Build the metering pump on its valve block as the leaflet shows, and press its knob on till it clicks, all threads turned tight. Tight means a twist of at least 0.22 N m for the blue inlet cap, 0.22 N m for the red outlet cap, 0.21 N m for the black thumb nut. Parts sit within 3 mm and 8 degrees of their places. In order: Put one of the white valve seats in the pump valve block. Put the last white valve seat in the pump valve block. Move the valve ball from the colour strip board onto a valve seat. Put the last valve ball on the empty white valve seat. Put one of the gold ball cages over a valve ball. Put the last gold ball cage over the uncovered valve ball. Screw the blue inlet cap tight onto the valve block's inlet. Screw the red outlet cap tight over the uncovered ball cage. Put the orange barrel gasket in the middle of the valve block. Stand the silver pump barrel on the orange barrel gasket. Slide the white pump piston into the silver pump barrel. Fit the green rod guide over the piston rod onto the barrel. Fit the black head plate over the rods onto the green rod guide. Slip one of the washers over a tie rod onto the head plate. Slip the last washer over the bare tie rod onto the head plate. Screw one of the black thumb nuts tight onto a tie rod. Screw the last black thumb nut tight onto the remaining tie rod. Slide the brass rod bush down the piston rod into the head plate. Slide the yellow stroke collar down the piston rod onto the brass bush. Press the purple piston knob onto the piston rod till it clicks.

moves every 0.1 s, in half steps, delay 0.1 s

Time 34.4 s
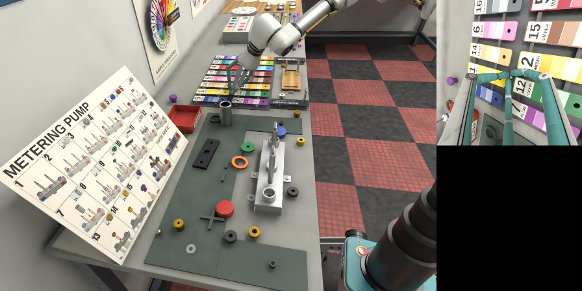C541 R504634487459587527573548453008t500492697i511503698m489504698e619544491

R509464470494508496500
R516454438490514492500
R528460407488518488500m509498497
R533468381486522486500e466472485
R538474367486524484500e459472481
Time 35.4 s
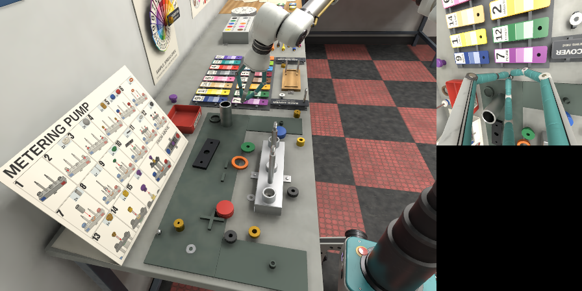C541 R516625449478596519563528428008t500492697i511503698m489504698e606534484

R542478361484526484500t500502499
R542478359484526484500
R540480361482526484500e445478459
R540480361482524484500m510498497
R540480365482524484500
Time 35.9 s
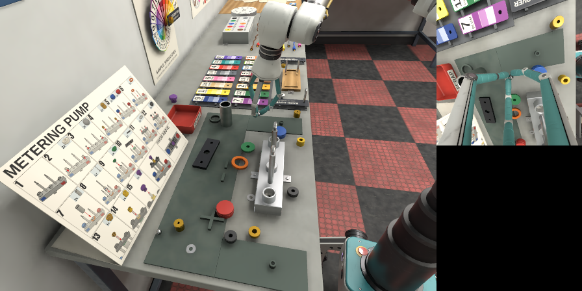C541 R525621422490599511552515416008t500493697i511503698m489504698e596530478

R537482375484522486500
R531488393486520488500
R518500425
R507516454
R499522478
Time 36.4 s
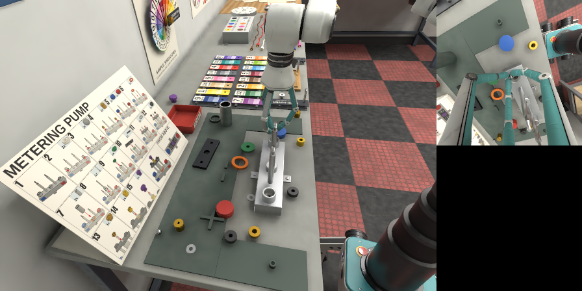C541 R532619398499600501540501408008t500493697i511503698m489504698e586528469

R498518488m510499497
R498508494
hold
Rt500501500m510498497
Ri490499497
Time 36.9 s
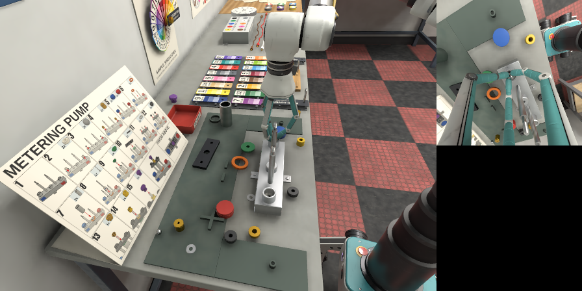C541 R532622395500600500539500408008t500493697i511503698m489505698e584530468

hold
hold
Ri495499499m505499499
R500496498t500499500i500499500m500499500
Ri501500500m499500500
Rt500498500i502501500m499501500
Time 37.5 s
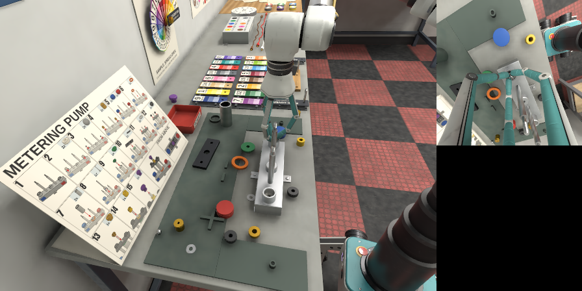C541 R532622395500600500539500408009t500493697i512504699m488505699e584530468

Rt500498500i502502500m499502500
R502494498t500497500i502502500m498502500
R502480498t500496501i502502500
R502466498t500495501i501503500m498502500e508480500
R502466496t500495502
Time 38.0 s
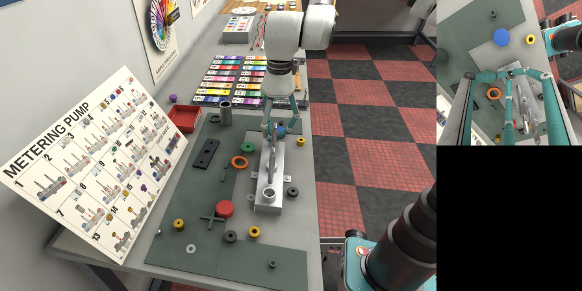C541 R532621395500600500539500408016t500488697i515506699m486507699e584529468

Rt500496502i501502501m499502501
Rt500497501
hold
Ri500501500
hold
B504501500
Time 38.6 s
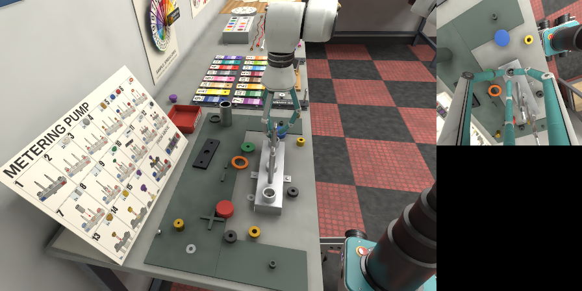C541 R532617395500600500539500408024t500482699i516509700m484509700e585527468

B516503500
B532507500
B545510500
R494500496500500498500 B552512501
B552511501
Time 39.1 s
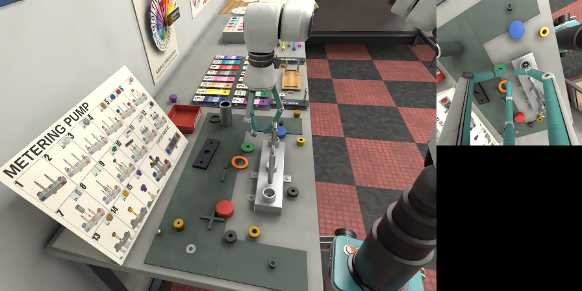C541 R515617398500600500539500408024t500482699i516509700m484509700e567527470

B545509500
B532506500
R508496502 B515503500
hold
hold
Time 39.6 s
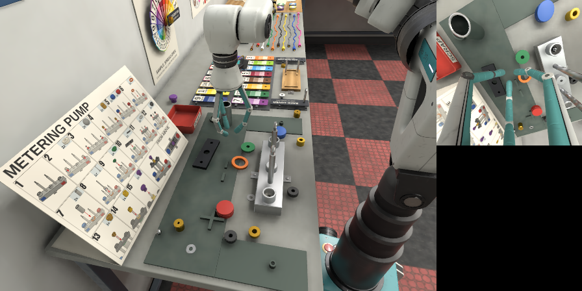C541 R501617400500600500540500408024t500482699i516509700m484509700e554527473

hold
hold
hold
hold
hold
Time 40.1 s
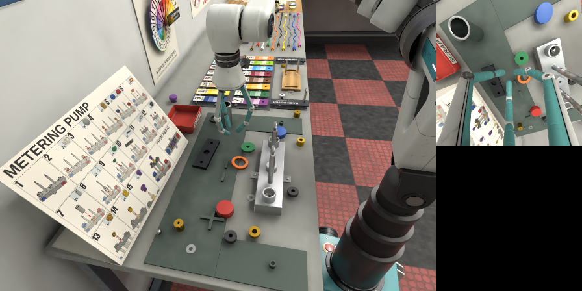C541 R501617400500600500540500408024t500482699i516509700m484509700e554527472

hold
hold
R487500474t500497500i502501500m498502500
R471504449500502500500t500494500i505503500m495503500
R450508417
R437510400500504500500e422508414
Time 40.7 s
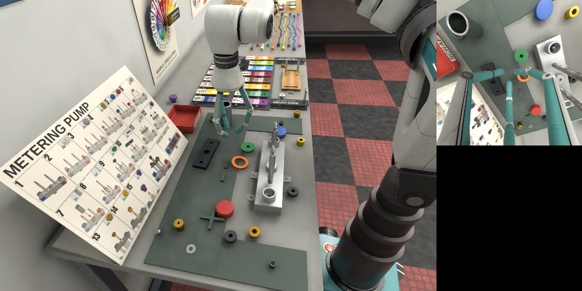C541 R499617395500600500539500408031t500478699i519511700m481511700e549527467

R431512390e422508404
R427510386500504502500
R427512384
R427510384500504502500
R429510382e441520383
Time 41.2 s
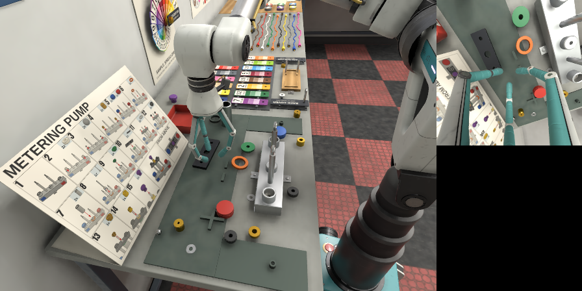C541 R484620373501600500537500407035t500476699i521512700m479512700e532530445

R429510384500504502500
R427512384
R427514384500504502500
R427512384e469538367
R429510386500504502500e478534361
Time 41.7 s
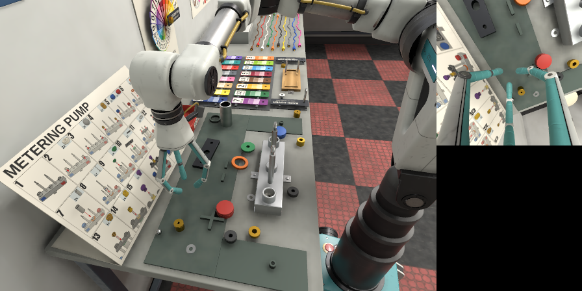C541 R470623352501600501535500406035t500476699i521512700m479512700e524534424

R437508396e489532366
R448510411e495534378
R462518439e500532412
R477524463
R488524484
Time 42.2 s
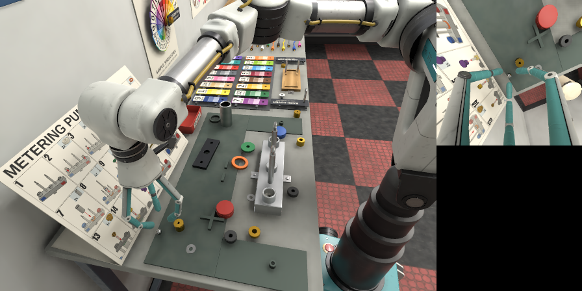C541 R457626331501600501533500406035t500476699i521512700m479512700e521542395

R494516494
R500508498
hold
hold
hold
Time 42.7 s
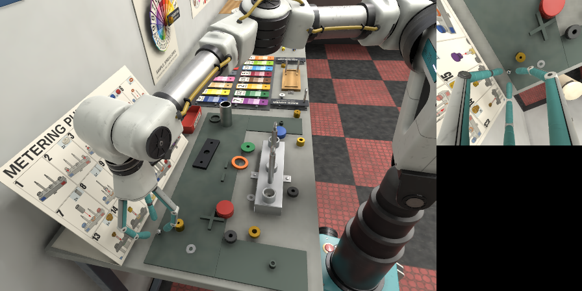C541 R455629329500600501533500406035t500476699i521512700m479512700e521544393

hold
hold
hold
R504496502
hold
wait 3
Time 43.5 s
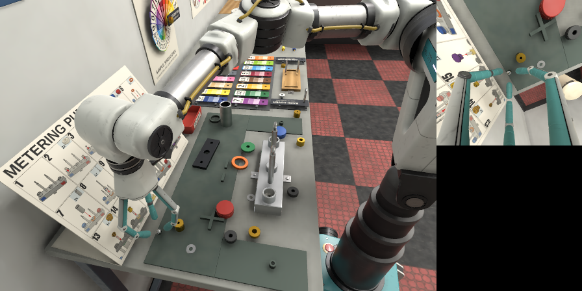C541 R456629330500600501533500406035t500476699i521512700m479512700e521544394

R502520500498502500500t500504500i495497500m505497500
R502538502
R502544502t500504500i495497500m505497500
R502532500t500504500i495497500m505497500
Rt500504500i495497500m505497500
Rt500504500i495497500m505497500
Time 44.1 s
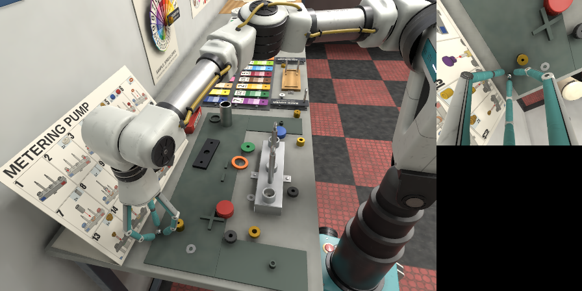C541 R455635330500600500532500405023t500481699i515509700m485508700e521548394

R502502500t500504500i495498500m505498500
Rt500504500i495498500m505498500
Rt500504500i495497500m505498500
Rt500502500i496498499m503498499
Rt500505498i492495496m508495496
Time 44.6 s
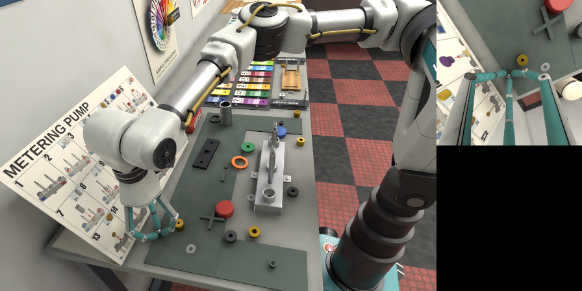C541 R456635330500600499532499405011t500486700i510506700m490506700e521548394

Rt500506497i491495496m509495496
hold
Ri492495497
R504490500
R504470500
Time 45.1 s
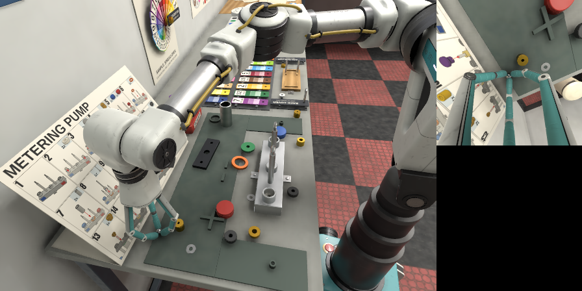C541 R456635330500600500532500405010t500487699i509505699m491505699e521548394

R520450503e503460522
R544434511e501446546
R577440520e504440576
R603454527e508442594
R621470531
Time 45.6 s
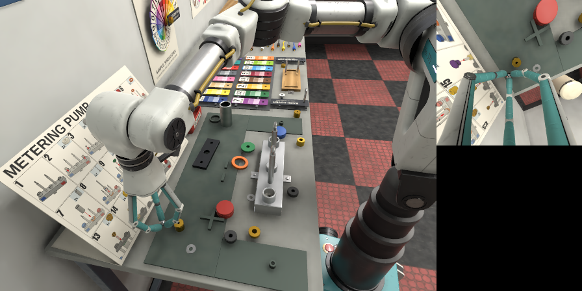C541 R461627331500600500532500405010t500487699i509505699m491505699e521540401

R631478533
R633482533
R633482533
R631482531
R631484531e524466563
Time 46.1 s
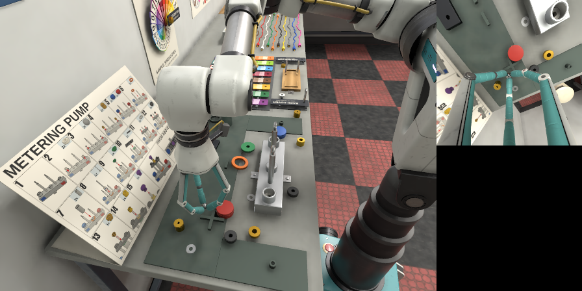C541 R489622339499600500532500405010t500487699i509505699m491505699e525529423

R629484531e525462555
R629484531
R623486529
R609486525
R580496516
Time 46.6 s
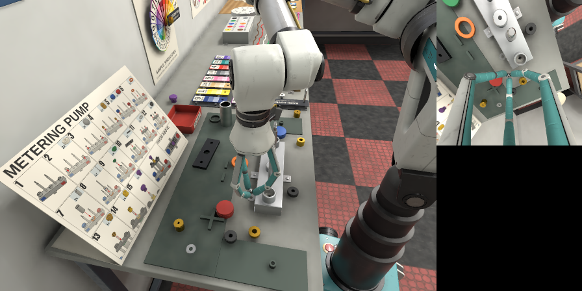C541 R513619345499600499532500405010t500487699i509505699m491505699e529523432

R542512503
R514522494
R498522490
R496514490
hold
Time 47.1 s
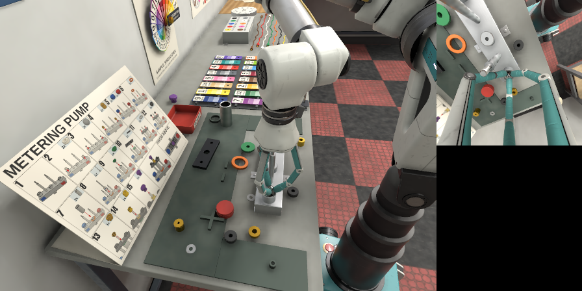C541 R523621346500600500532500405010t500487699i509505699m491505699e530523434

Rm507495497
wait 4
R500500496
hold
hold
hold
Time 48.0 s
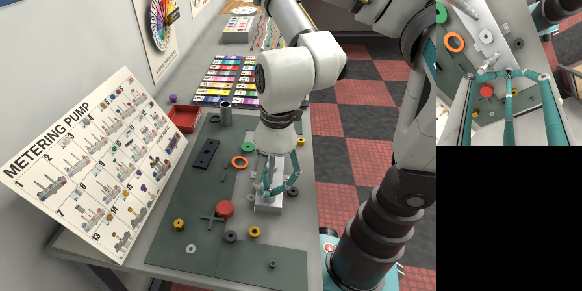C541 R522622346500600500532500405010t500487699i509505699m491505699e530524434

Rt500504499i494496498m506496498
Rt500502499i498499499m502499499
R502498498t500499500i501500500m499500500
Rt500499500i501501500m499501500
Rt500498500i502501500m498501500
R498496496t500498500i502502500m498502500
R486484492t500494500i507504500m493504500
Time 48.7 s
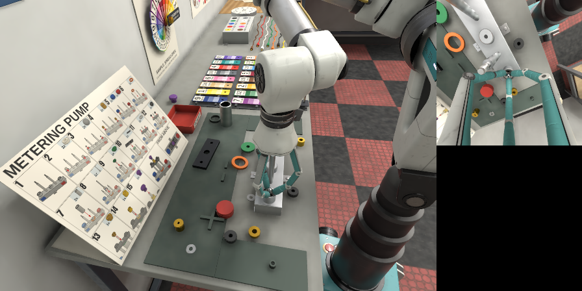C541 R522622346500600500532500405013t500484699i510505699m490505699e530524434

R464472489t500488500i513508500m487508500e502488492
R432474484t500489500i512507500m488507500e498492484
R403486478
R383502473t500499501
R377510471
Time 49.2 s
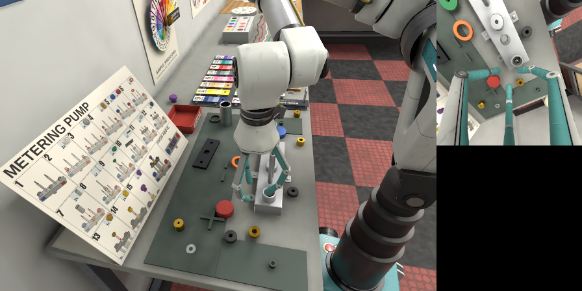C541 R511618343500600500532499405043t500471699i524514699m476514699e529523431

R373514471
R373514471
R373514471e478534433
R377514473
R387512475
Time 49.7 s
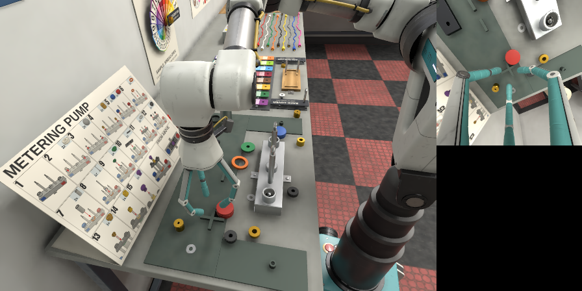C541 R484621338501600500532499405043t500472700i524514699m476514699e524531420

R405512476
R434518482
R464524483
R486524488
R496516492
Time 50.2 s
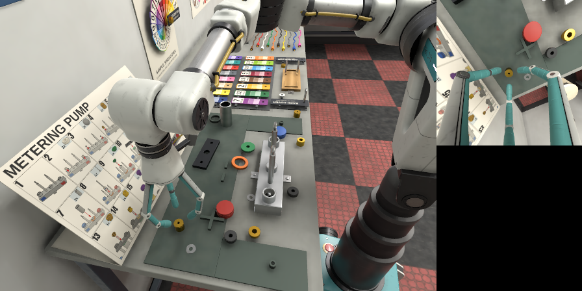C541 R468626333501600500532499405043t500472700i524514699m476514699e521538407

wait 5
R502498500
hold
hold
R502516500502500502500t500506500i496498501m504498501
R502532500
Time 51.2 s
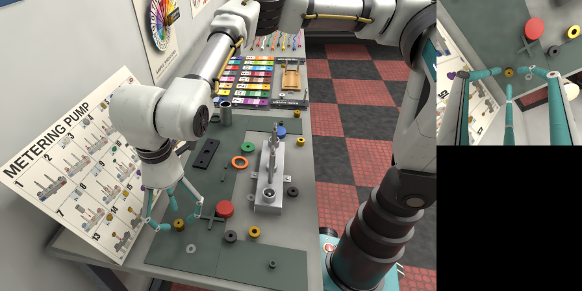C541 R468627333500600500532500405043t500472700i524514699m476514699e521539407

R502540500t500506499i496498500m504498500e498516494
R502530500t500506500i495497500m505497500e498514496
R502516500t500505500i495497500m505497500
Rt500504500i495498500m505497500
Rt500505500i495497500m505497500
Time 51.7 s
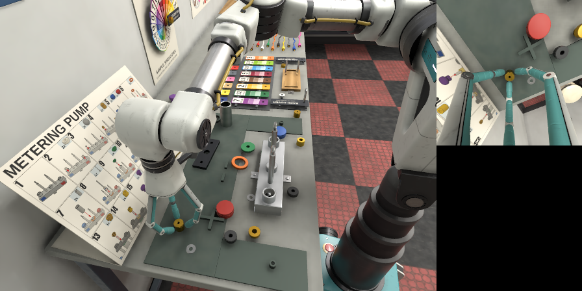C541 R468633333499600500532501405025t500483700i517510700m483510700e521541407

R502498498t500505500i495497500m505497500
Rt500501500i495497500m501500500
Rt500503499i495497498m505497498
Rt500508497i491495496m510494496
Rt500507498i493496497m509495497
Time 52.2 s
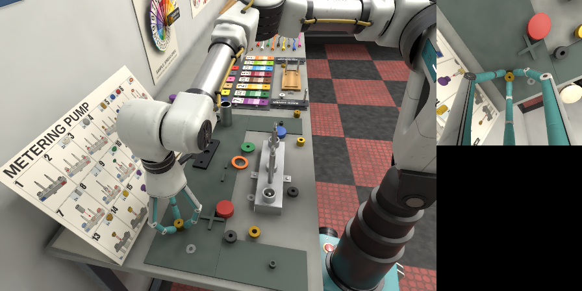C541 R468633333499600500532501405019t500485700i514508700m485508700e521541406

Rt500505498i494497497m507496497
hold
R506488500i494496497
R512470502
R532454507i493496498m507496498
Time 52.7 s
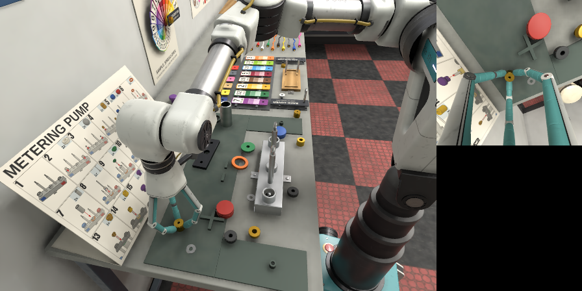C541 R468633333499600500532501405018t500485699i514508699m486508699e521541406

R558444515t500506498
R585442522e516444562
R605440525
R617442529m508495497
R621442529i492495497m509494497
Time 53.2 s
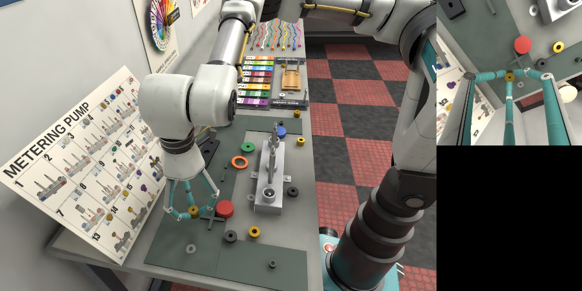C541 R479623337499600500532501405018t500486699i514508699m486508700e523532416

R623444531t500506498i491494497
R623444531e532448559
R621444529i491495497e533448555
R619444529e535448551
R609450525e531460545
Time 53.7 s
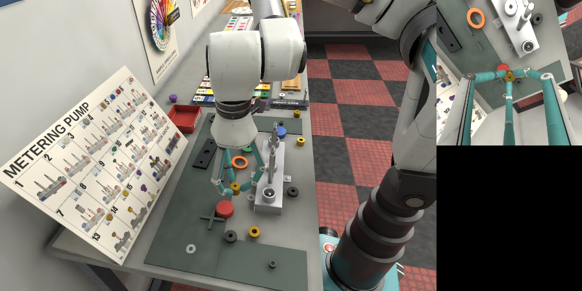C541 R507610344498600500532501405018t500486699i514508699m486508699e531518432

R595456522e529464537
R568474514
R536498503
R512514496
R500518492
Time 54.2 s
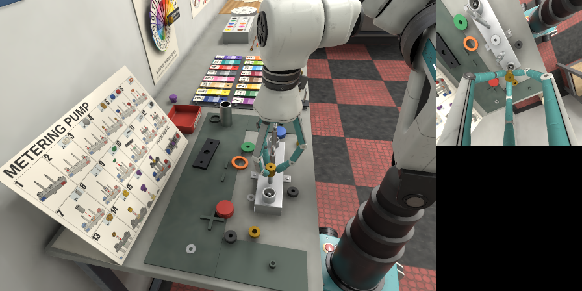C541 R522604348499600500532501405018t500486699i513508699m486508699e535513436

R498514492500500498500
R500508494
hold
hold
hold
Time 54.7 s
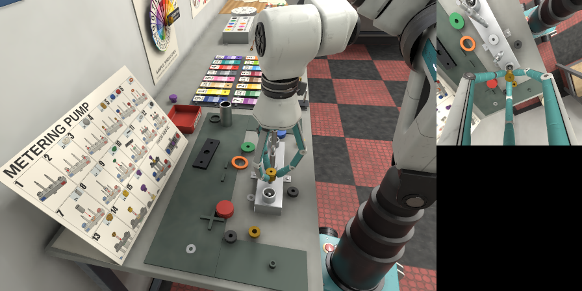C541 R522607347500600500532500405018t500486699i513508699m486508699e533515435

hold
hold
R500500496
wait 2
R502520496
R502542496
R502558496
R500558496
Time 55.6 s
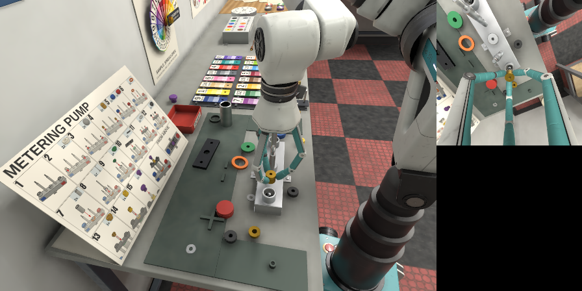C541 R522610346500600500532500405018t500486699i513508699m486508699e533517435

R502546496e490522496
R502536498e494514498
R502526498
R502522498
hold
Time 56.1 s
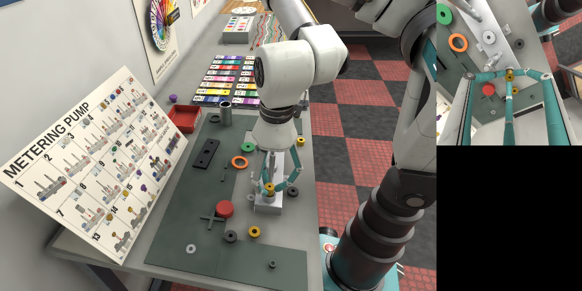C541 R522620346500600500532500405018t500486699i513508699m486508699e530521434

hold
hold
hold
Rt500503499i496497498m505498498
Rt500501500i500499500m501500500
Rt500499500i501501500m499500500
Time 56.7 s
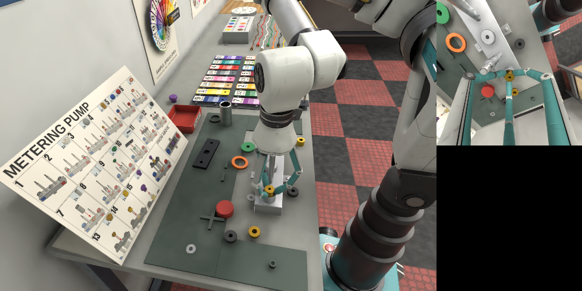C541 R522622346500600500532500405018t500485699i514508699m486508699e530522433

Rt500498500i501501500m498501500
Rt500498500i501501500m498501500
R500494498t500497500i502501500m498501500
R502476498t500495500i504502500m496502500
R502454498i504502500
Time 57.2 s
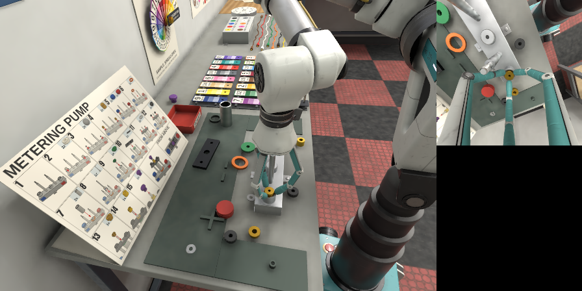C541 R522622346500600500532500405024t500482699i516509699m483509700e530522433

R502430498t500497500m498502500
R502416496
R502412498
R502420496e520460507
R502444498
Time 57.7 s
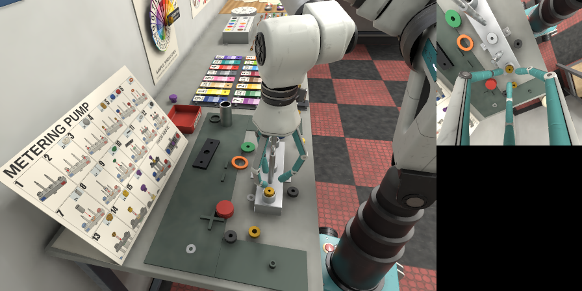C541 R522607346500600500532500405032t500478699i520511699m481511700e534515435

hold
hold
hold
hold
hold
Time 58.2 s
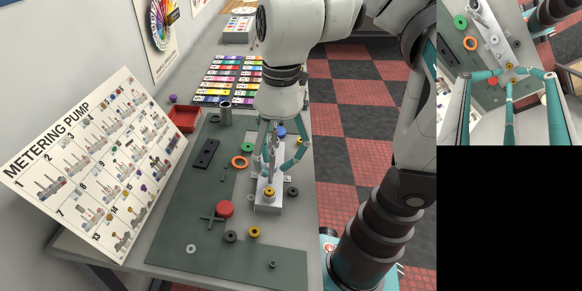C541 R522602346500600500532500405032t500478699i520511699m481511700e535512435

B496499500
B485497500
B469495500
B455492500
B446490501
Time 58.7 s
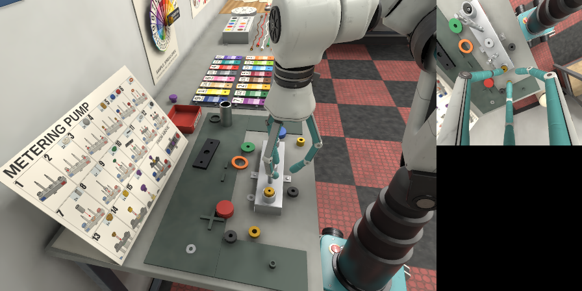C541 R532602344500600500532500405032t500478699i520511699m481511700e546512433

B443489501
B447491500
B457493500
B471495500
hold
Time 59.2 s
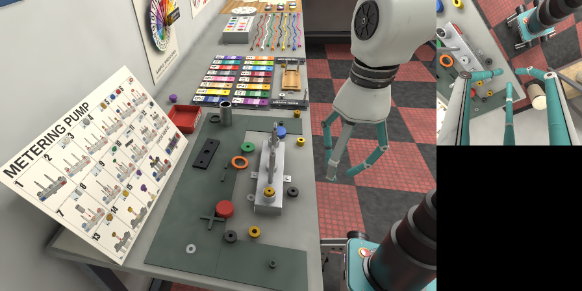C541 R557602340500600500533500405032t500478699i520511699m481512700e569512429

hold
R496500496
hold
hold
hold
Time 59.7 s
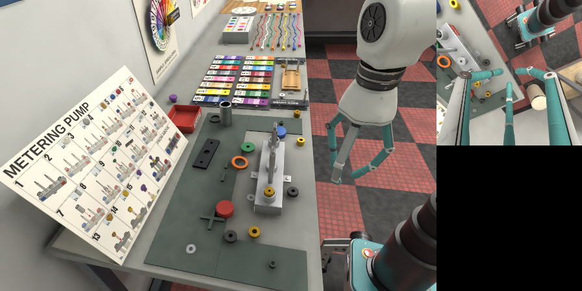C541 R557602339500600500533500405032t500478699i520511699m481512700e570513428

hold
hold
hold
R503504524t500496500i503502500m497502500
R503510554t500494500i505503500m495503500
R506518590
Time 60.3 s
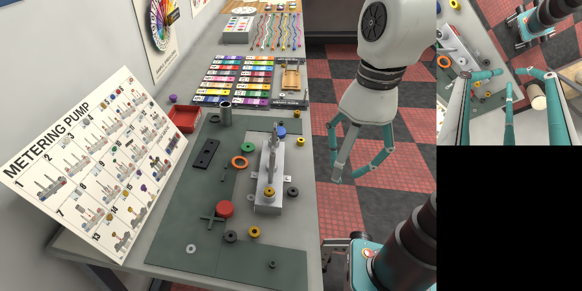C541 R557602341500600500533500405036t500475699i521512700m479512700e571513432

R507522612
R509526624e557526615
R509528628e567526616
R509528630e575530612
R507528630e583532610
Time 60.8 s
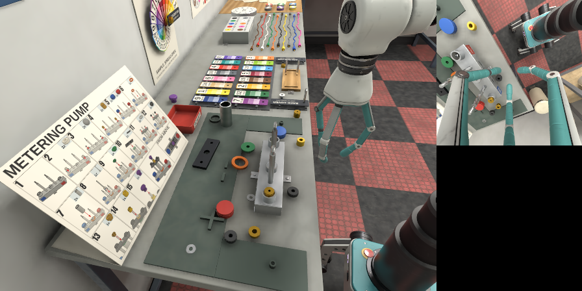C541 R558607362500600500533500405044t500472699i525514700m476514700e579517450

R507528630e589538606
R507526630e594538598
R509526630e602542596
R509526630e606540585
R509528630
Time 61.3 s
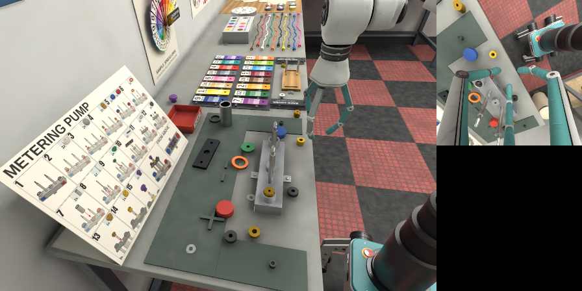C541 R559613390500600499533499405044t500472699i525514700m476514700e598524472

R507528630
R507528630
R507526632
R509526630e609542543
R509526626e601536534
